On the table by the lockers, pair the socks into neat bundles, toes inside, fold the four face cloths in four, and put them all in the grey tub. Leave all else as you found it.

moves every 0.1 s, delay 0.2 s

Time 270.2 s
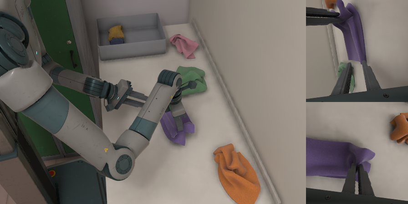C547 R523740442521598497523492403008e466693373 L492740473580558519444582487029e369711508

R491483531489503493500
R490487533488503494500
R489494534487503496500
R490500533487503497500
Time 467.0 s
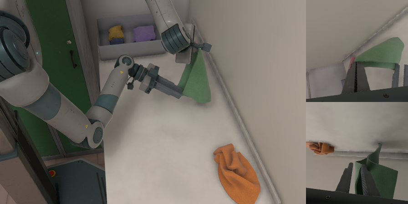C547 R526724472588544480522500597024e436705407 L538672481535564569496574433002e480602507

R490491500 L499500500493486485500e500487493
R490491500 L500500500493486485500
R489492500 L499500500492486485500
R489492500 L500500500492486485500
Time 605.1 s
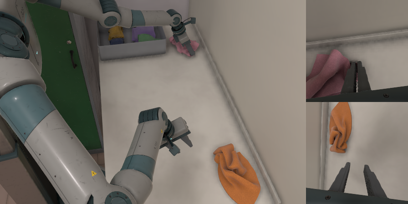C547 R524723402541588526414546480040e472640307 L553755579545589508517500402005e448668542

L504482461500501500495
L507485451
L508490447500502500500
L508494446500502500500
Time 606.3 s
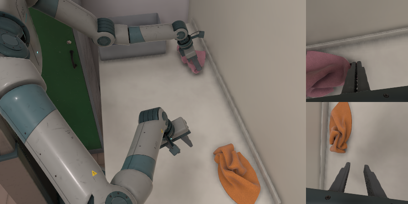C547 R524723402541588526414546480040e472640307 L557749536543590505511500401003e443682522

hold
hold
hold
hold
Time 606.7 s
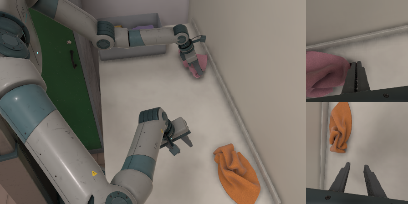C547 R524723402541588526414546480040e472640307 L557749531543590504509500400003e443682521

hold
L499498490500501500500
L499498478500503500500
L498498462500505501500
L497497450500507501500
L496497442499508501500
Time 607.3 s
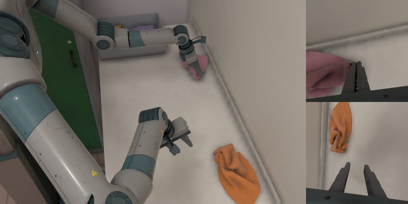C547 R524723402541588526414546480040e472640307 L557749526543590503507500400003e443683518

L495498440499508501500
L494498440499509501500
L492498440500509501500
L489499439500509502500
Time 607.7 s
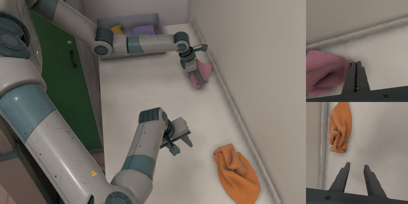C547 R524723402541588526414546480040e472640307 L556748510542591500500500400003e442685512

L487498440500509503500
L486498439500509503500
L485499440500509503500
L484499440500509503500
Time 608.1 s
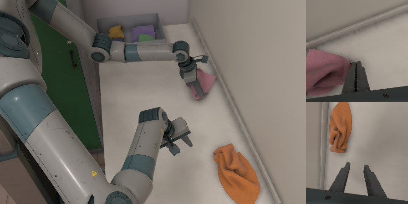C547 R524723402541588526414546480040e472640307 L553748490540591496490500400003e440687503

L485498440500508503500
L485498440500507503500e505496481
L486499440500507503500e508493488
L487499445500506502500e510492493
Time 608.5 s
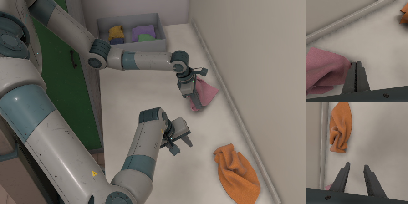C547 R524723402541588526414546480040e473640307 L547748468536593493479500402003e439688492

L488499451499506502500e510491493
L490499461e510491496
L492499471499503501500e508492495
L494499484500502501500e506495496
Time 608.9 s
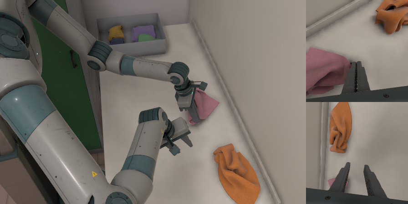C547 R524723402541588526414546480040e473640307 L543748452534594491474500404003e441686490

L496499492e504497497
Le503498498
hold
hold
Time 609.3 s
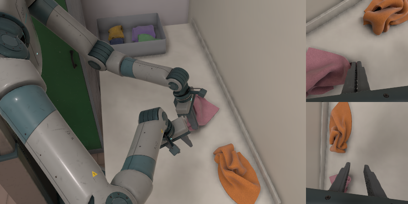C547 R524723402541588526414546480040e473640307 L541748444532594490471500404003e443685489

hold
L497498500501504499500
L495498500502508499500
L492497499504513498500
L489497498506517498500
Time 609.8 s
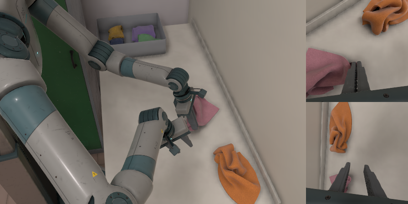C547 R524723402541588526414546480040e473640307 L541748444532594490468501405003e442685490

L487496497507519498500
L487497498507520498500
L487497499507521498500
L486497499507521499500
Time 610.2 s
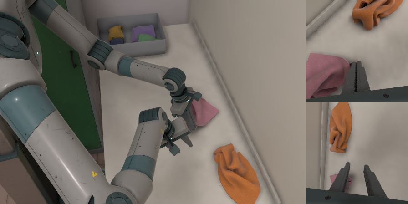C547 R524723402541588526414546480040e473640307 L537747443533594490450509414003e441686493

L486496499507521499500
L486496499507521498500
L487496499507521498500
L486496500507521498500
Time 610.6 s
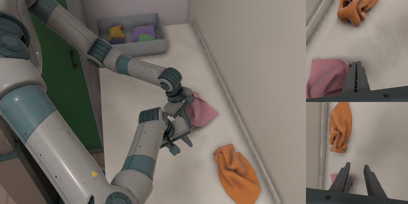C547 R524723402541588526414546480040e473640307 L533746443532594490431516429003e441687497

L486497501507521498500
L486497500507521498500
L486497501507521498500
L486496501507521498500
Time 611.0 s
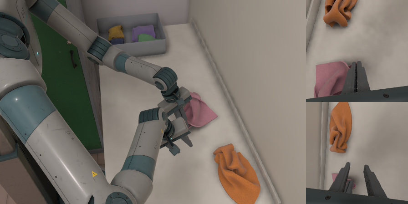C547 R524723402541588526414546480040e473640307 L529746443533594490419523446003e440688501

L485496502507521498500
L484497503507521499500
L484497504507521499500
L484497505507521498500
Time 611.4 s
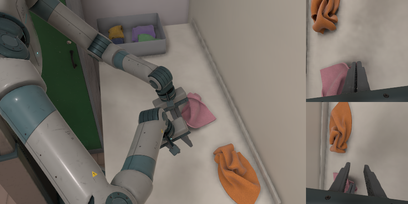C547 R524723402541588526414546480040e473640307 L525745443533594490409529469003e440688506

L483496505507521498500
L483496506507521498500
L483496505507522498500
L484497506507521498500
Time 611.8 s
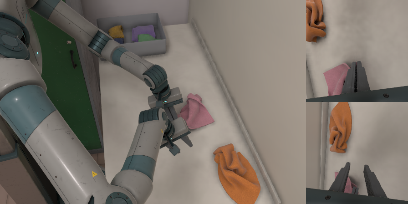C547 R524723402541588526414546480040e473640307 L520744445533594490406532494003e440687513

L485497506507521498500
L485497507507521499500
L486496507508521499500
L486497508508521498500
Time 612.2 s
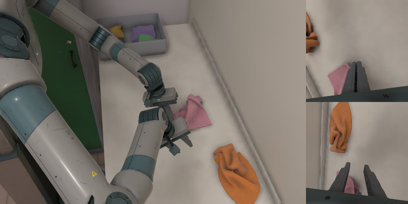C547 R524723402541588526414546480040e473640307 L515743447533594490408534520003e440685519

L486497507508521498500
L486496508507521498500
L486496508507521499500
L486497508507521499500
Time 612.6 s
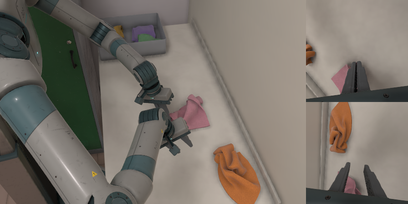C547 R524723402541588526414546480040e473640307 L511742449533594490417534544003e441683525

L487497509508521498500
L486497510508521498500
L486497510508521498500
L487496511508520498500
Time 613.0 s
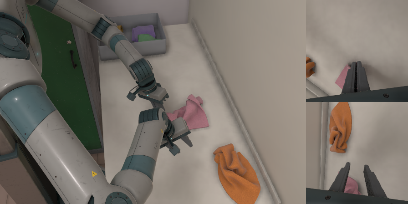C547 R524723402541588526414546480040e473640307 L507741452533594491431531565003e442680531

L488497509508519499500
L490497509507517499500
L492498507505514499500
L493498506504510499500
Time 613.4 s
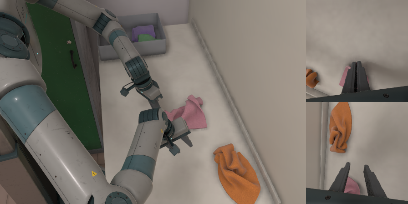C547 R524723402541588526414546480040e473640307 L503741455533594492448525582003e443676536

hold
L497498502501503500500
L498499501
hold
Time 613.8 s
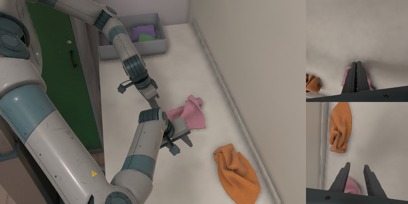C547 R524723402541588526414546480040e473640307 L502740457533594492457522588003e444674539

hold
R502499504498497500500
R505500508496493500500
R510501513492488501500
R514502517490485501497
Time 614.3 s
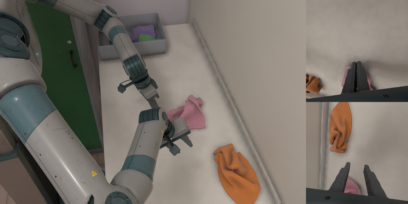C547 R524723402541588525414546479040e473640307 L502740457533594492458522588003e444673539

R516503521489482501500
R516503522488481501500
R515504522488481501500
R515504523488481501500
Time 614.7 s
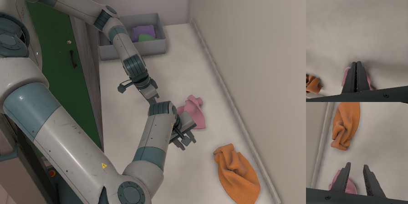C547 R529724407536591523418542462037e479641314 L502740457533594492458522588003e444673539

R514505523489481501500
R513506524489480500500
R512507525490480500500
R512507525490480500497
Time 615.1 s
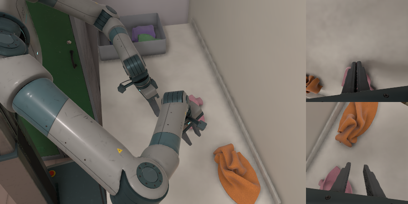C547 R534726414529594518428534439037e488641324 L502740457533594492458522588003e444673539

R511508525490480501500
R511508526490480501500
R510509527491480501500
R509510527491479502500
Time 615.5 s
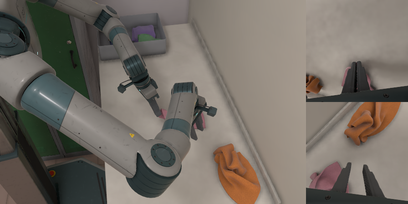C547 R540729423524596512447524419034e497641339 L502740457533594492458522588003e444673539

R508511528492479502500
R508512529492479502500
R507513529493479502500
R507514530493479502500e510502546
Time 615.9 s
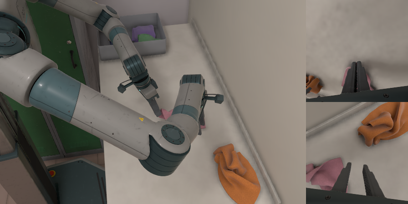C547 R543732431520598508465515408034e501642349 L502740457533594492458522588003e444673539

R506514530494479502500e509501547
R505514531494479503497
R504514529494480503500
R503513526495482502500
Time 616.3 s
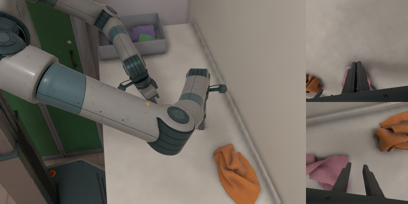C547 R546737441515599505488507401034e505642363 L502740457533594492458522588003e444673539

R502510521497485501500
R501508516498489501500
hold
R500501505499497500500
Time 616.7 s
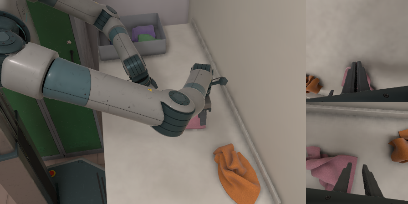C547 R548742449511599501509500400031e507643376 L502740457533594492458522588003e444673539

hold
R499499500
hold
hold
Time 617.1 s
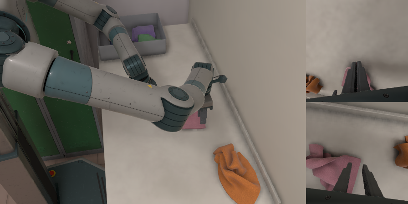C547 R548744452510599501515499401031e507644380 L502740457533594492458522588003e444673539

hold
hold
hold
R499498499
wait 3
R499506503500504502500
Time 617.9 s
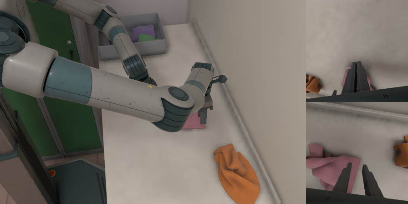C547 R548744451510599501515499401031e507644380 L502740457533594492458522588003e444673539

R500513506500508504500
R499522507500509504500
R499526506499507504500
R499525503
R499519501500502501500
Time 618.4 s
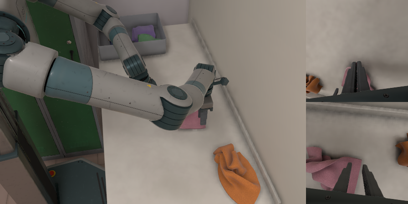C547 R549748453506600500507500400031e505648385 L502740457533594492458522588003e444673539

R499512499
hold
hold
hold
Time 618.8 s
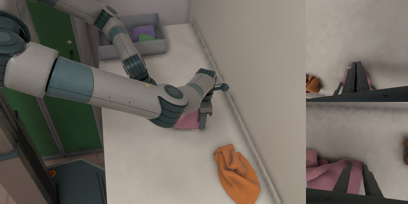C547 R549755453504600500504499400031e504651388 L502740457533594492458522588003e444673539

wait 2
R499500500
R499502500
R499503500
R499503501500500500496
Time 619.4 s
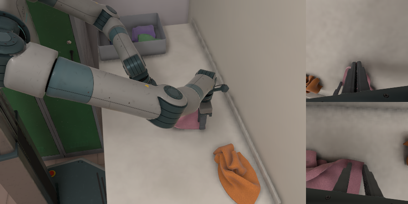C547 R549755453505600500504500400031e504651388 L502740457533594492458522588003e444673539

R498502502
R498501502500500500496
R498502503
R498502503500500499495
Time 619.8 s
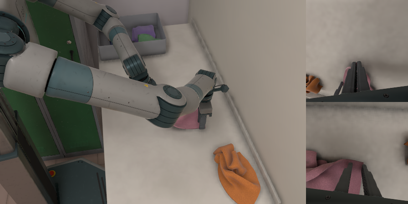C547 R549756454505600500504500400023e503652389 L502740457533594492458522588003e444673539

R498502503
R498502503500500500495
R498502504
R498502504500500500493
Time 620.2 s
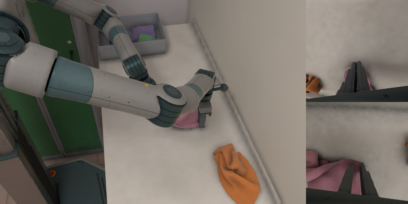C547 R549756455505600500504500400014e503652390 L502740457533594492458522588003e444673539

R498501505500500500493
R498502504
hold
hold
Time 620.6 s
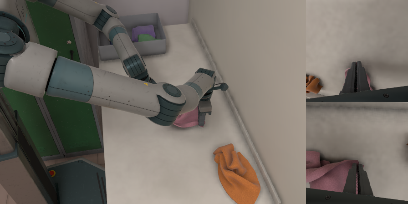C547 R549756456505600500504500400005e503652391 L502740457533594492458522588003e444673539

R498501501
hold
hold
R498502500
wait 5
R498491498500501498500 L500491501502504499500
R498480497501502496500 L500481502503507498500
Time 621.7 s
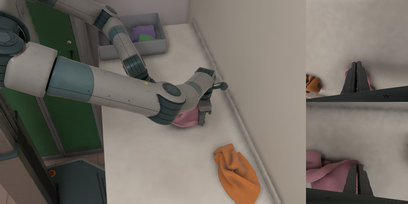C547 R549756457505600500504500400005e503652392 L502740457533594492458522588003e444673539

R499464494502504493500 L501469504505512496500
R499453492502506491500 L501462506507516495500
R499449489503508490500 L502461508509518494500
R498452488504509490500 L502463509510519494500
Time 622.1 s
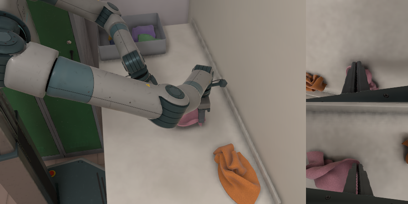C547 R549749456510599501501500400005e505649387 L502734458535593492466520592003e446670541

R499456486505510490500 L503467512511519493500
R499460485505511490500 L503469514511519493500
R499462484506512491500 L503472515511518492500
R499464484507513491500e501486470 L503473515511518492500
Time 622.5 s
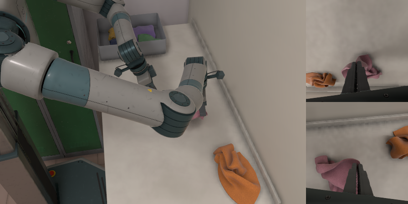C547 R549732451524597503490506401005e507641371 L504721462542591495491510599003e452659546

R498465483507513491500e499488470 L503475516512518492500
R498466483508513491500 L504475516512518492500
R498467484508513491500 L504476515512517492500
R497468484509514492500 L504475514512517492500
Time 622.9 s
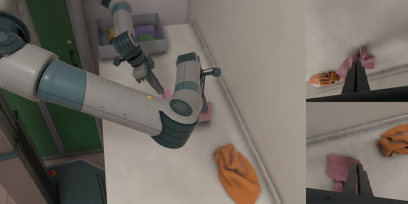C547 R549722446534594506478514404005e507638363 L505714466549587497510499600003e454652550

R496468485510514492500 L505475514512517492500
R495468485511514492500 L505474514513517493500
R494468485512514491500 L505474513514516493500
R493469485513514491500 L506473512515516493500
